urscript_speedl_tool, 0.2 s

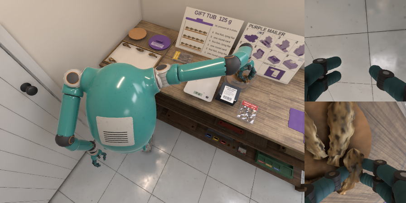R 632 860 686, 41 88 -22, 91 -37 21, 14, tips 0 -17 145, 12 15 147, -12 13 146. L -455 1338 221, 10 95 -31, 64 17 75, 39, tips 0 29 146, 12 -28 146, -12 -28 146. Base. Camera 1678, -2 86 51, 100 3 0

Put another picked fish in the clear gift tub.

speedl(in_tool([0.006, -0.006, 0.015, 0.00, 0.00, 0.00]), a=5) # right
rq_move(254) # right
set_thumb([0.000, 0.000, 0.000]) # right
set_index([0.000, 0.000, 0.000]) # right
set_middle([0.000, 0.000, 0.000]) # right
speedl(in_tool([0.000, 0.000, 0.000, 0.00, 0.00, 0.00]), a=5) # left
rq_move(174) # left
set_thumb([0.000, 0.000, 0.000]) # left
set_index([0.000, 0.000, 0.000]) # left
set_middle([0.000, 0.000, 0.000]) # left
set_base([0.000, 0.000, 0.00])
